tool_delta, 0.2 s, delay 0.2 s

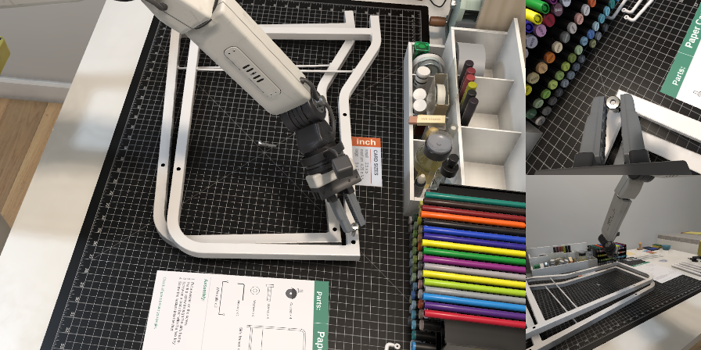R 132 824 488, 41 59 -69, -88 6 -47, 12. Camera 913, -1 82 57, 100 1 0

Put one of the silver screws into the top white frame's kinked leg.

R499499504502506492496
